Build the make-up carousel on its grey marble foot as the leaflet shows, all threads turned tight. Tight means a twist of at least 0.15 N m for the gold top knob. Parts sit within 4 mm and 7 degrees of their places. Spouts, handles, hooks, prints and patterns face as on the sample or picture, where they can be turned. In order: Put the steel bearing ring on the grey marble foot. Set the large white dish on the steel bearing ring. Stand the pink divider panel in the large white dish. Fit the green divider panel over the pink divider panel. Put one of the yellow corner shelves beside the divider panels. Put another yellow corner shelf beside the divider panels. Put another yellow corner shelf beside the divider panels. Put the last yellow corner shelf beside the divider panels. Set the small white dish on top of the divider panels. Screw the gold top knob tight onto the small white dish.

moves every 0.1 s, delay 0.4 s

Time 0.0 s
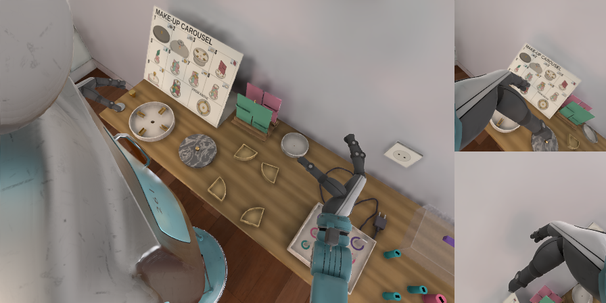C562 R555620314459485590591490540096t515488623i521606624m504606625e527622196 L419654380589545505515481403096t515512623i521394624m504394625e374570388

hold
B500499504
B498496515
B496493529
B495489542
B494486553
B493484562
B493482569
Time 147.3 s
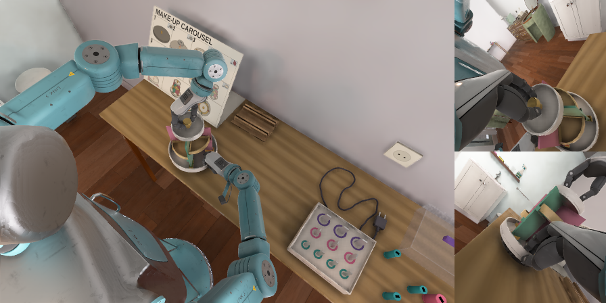C562 R485720354469588535441453566001t515536624i523552625m507552624e517668255 L469674370501600499593500538021t515471624i523436625m506435626e427610365

Lt499502500i500497500m500497500
Lt499505500i500495500m500495500
Lt500504500
Lt500502500m500498499
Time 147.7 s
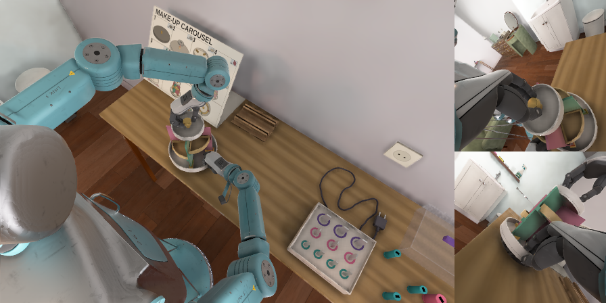C562 R485720354469588535442453566001t515536624i523552625m507552624e517668255 L469674371500600500596500528025t516474625i524434625m506433626e428610364

L500500500500489500500
L500500500500467500500
L499500500500451500500e487509508
L499500500500445500500
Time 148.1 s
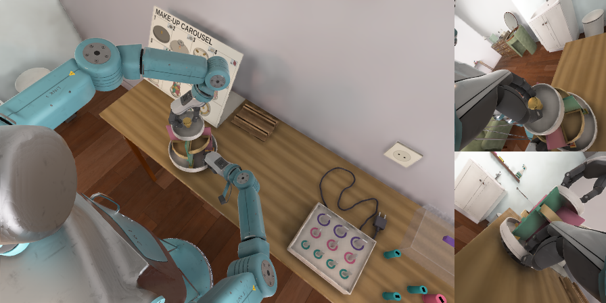C562 R485720354469588535442453566001t515536624i523552625m507552624e517668255 L469674371500600500596500528033t515478625i524430625m506429626e428610364

L499500500500444500500e468503516
L499500500499443500500
L499500500499443499500e451500519
L499500500500444499500
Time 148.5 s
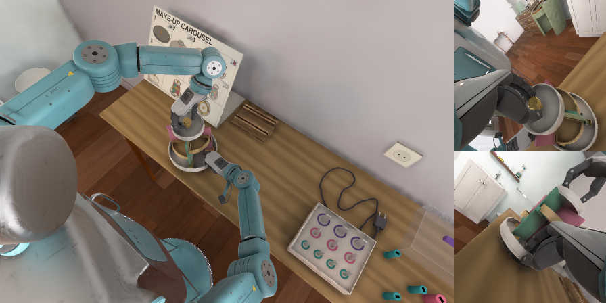C562 R485720354469588535442453566001t515536624i523552625m507552624e517668255 L469674371500600501562499578033t515477625i524429625m506429625e422613368

L499500500500444500500e444495512
L500500499499443500500
L500500499499445499500e451489504
L500500499500450499500
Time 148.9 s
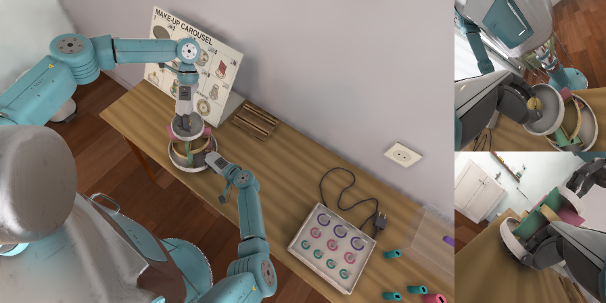C562 R485720354469588535442453566001t515536624i523552625m507552624e517668255 L469674371500600501483499599033t515477625i524429625m506429625e403613375

L500500499500455499500e471475498
L500499499500461499500
L499499499500467499500
L500501498499471500500
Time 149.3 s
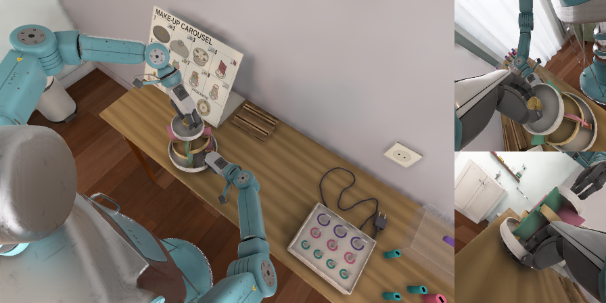C562 R485720354469588535442453566001t515536624i523552625m507552624e517668255 L469674371499600500418499557033t515477625i524429625m506429625e383608377

L500500498499471500500e497494500
Re503502499 L500500499499468500500e494513501
L501500500500465500500e496527502
L501499502500462500500e503526502
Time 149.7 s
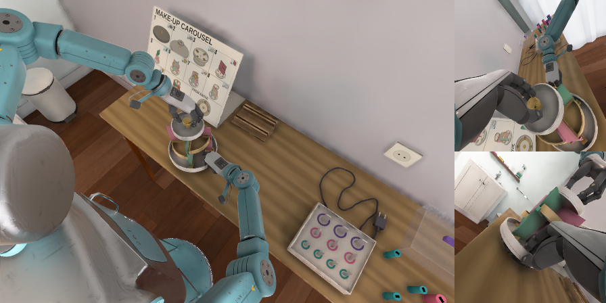C562 R485720354469588535442453566001t515536624i523552625m507552624e516667255 L469674370500600500400500510033t515477625i524429625m506429625e379598376

L501500502500455499500
L502500501500448499500
L502499500501444500500e544508501
L501500500501443500500t500496500i500502500m500502500
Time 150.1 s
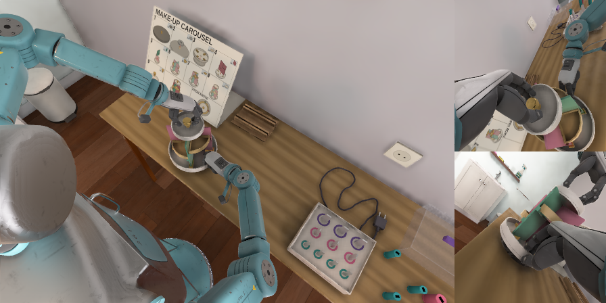C562 R485720354469588535441453566001t515536624i523552625m507552624e517667255 L469674370499600499408499461033t515477625i524429625m506429625e378606376

L501500500500443500500t500494500i500505500m500505500e552506494
L500500500500446501500t500494500e549503491
L500500500500464501500t500496500i500505500m500505500e534498492
L500501499500487501500t500497499i500501500m500501500
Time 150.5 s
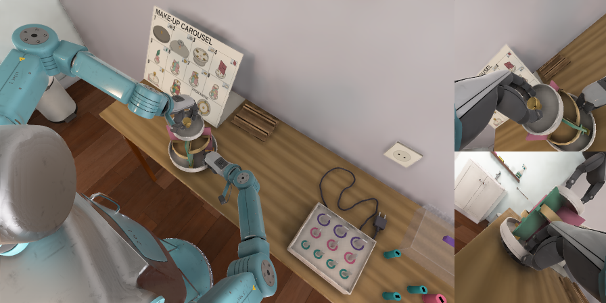C562 R485720354469588535442453566001t515536624i523552625m507552624e517668255 L469674370501600500463500407032t515477625i524430625m506429625e394611377

L499501500500517501500e489490503
L499501500500542500500
L499501499500554500500
L499500499500557500500t500499500
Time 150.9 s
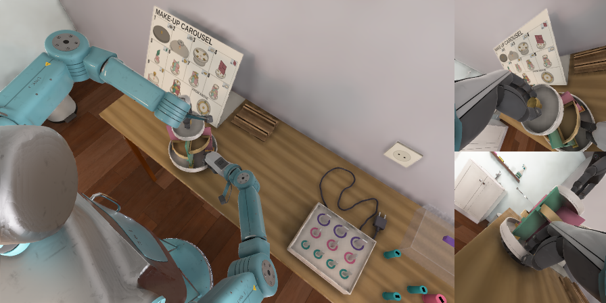C562 R485720354469588535442453566001t515536624i523552625m507552624e517668255 L470674370501600500515500401023t515472625i524435625m506433625e407611374

L499500500500557500500
L499500500500556500500
L499501499500550500500e470491498
L500501500500542499500t499499500
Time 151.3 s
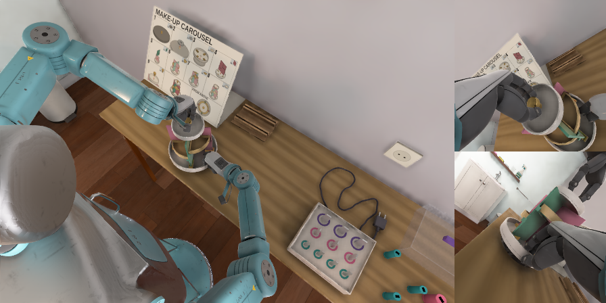C562 R485720354469588535442453566001t515536624i523552625m507552624e517668255 L469674370500600500448500415023t516471624i524434626m506433625e390608377

L500500500499537500500
L500500501499535500500
L500500501500534499500
L500500501501533499500t500497500i500501500m500502500e507504501
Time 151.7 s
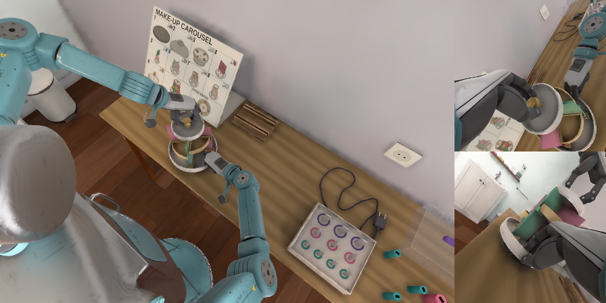C562 R485720354469588535442453566001t515536624i523552625m507552624e517668255 L469674370500600500404500471023t516472624i524434626m506433625e377605376

L500500500501534500500
L500500500500538501500m500502499
L500500499499542500500t499498499
L500500499500548500500e534515501
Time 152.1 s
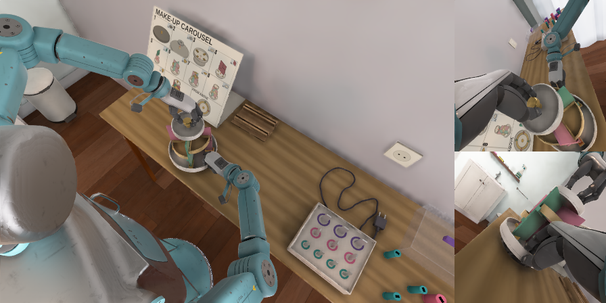C562 R485720354469588535442453566001t515536624i523552625m507552624e517668255 L469674371500600500402500521023t515472625i524434626m506433625e377604376

L500500500500553500500
L501500500500556500500e553507494
L501500500500557500500
L500500500501557500500
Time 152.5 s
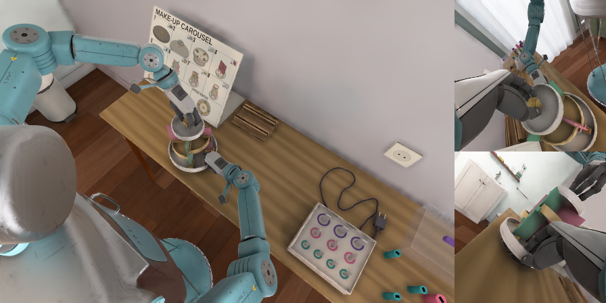C562 R485720354469588535442453566001t515536624i523552625m507552624e517668255 L469674371500600500431500573023t516472625i524434626m506434625e387611377

L500500500502557500500m500501500e552498483
L500500500502557500500
L500500500502557500500
L501500501502557501500e529493484
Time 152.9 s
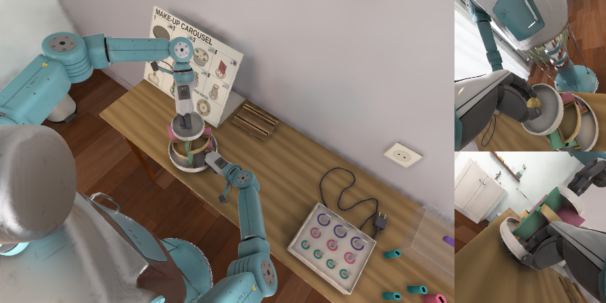C562 R485720354469588535441453566001t515536624i523552625m507552624e517667255 L469674371501600499497501600023t515472624i524434626m506434625e404613375

L501500501502557501500
L501500501502541501500t499499500m500501500
L500499501501519500500t500501500m500499500
L499500501501505500500i500499500
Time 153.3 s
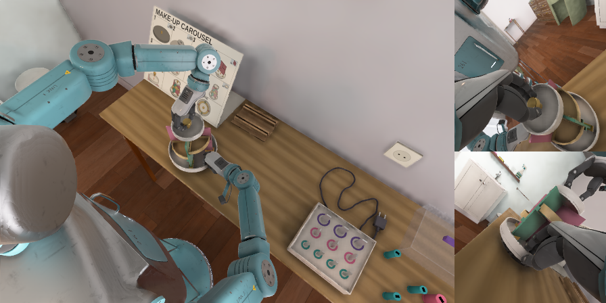C562 R485720354469588535442453566001t515536624i523552625m507552624e517668255 L469674370502600499571500570023t516472624i524434626m506434625e422613368

L500500501501501500500t500502500i500498500m500498500
Lt500502500i500497500m500497500
Lt500503500i500496500m500496500
Lt500503500i500496500m500498500
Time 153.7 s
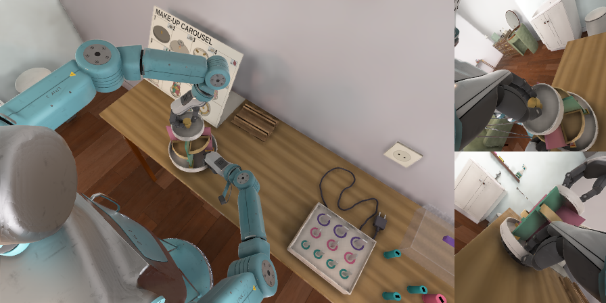C562 R485720354469588535442453566001t515536624i523552625m507552624e517668255 L469674371500600499596500530024t516473625i524434626m506433625e427611365

L500500500500496500500i500498500m500499500
L500500500500477500500e497501501
L499500500500456500500
L499500500500446500500
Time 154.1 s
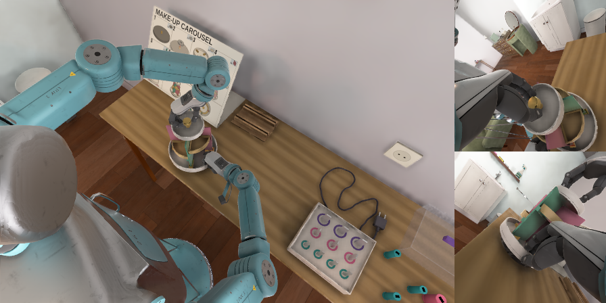C562 R485720354469588535442453566001t515536624i523552625m507552624e517668255 L469674371500600500596500529031t516476625i524430626m506430625e427611365

L499501500500444500500e470505515
L499500500500444500500
L499500500499443500500e453500519
L499500500499443499500
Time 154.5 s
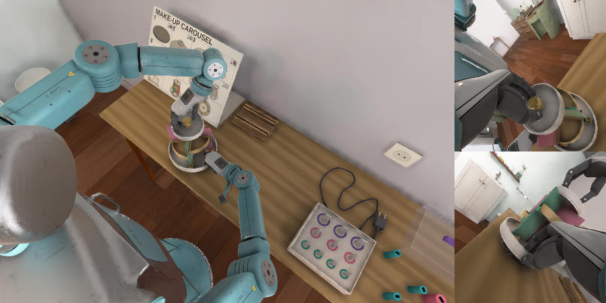C562 R485720354469588535442453566001t515536624i523552625m507552624e517668255 L469674371500600500575500566033t515477625i524429626m506430625e426612365

L499499500500444499500
L500499499500444500500e445494509
L500500499499444499500
L500500499500448499500e455486501
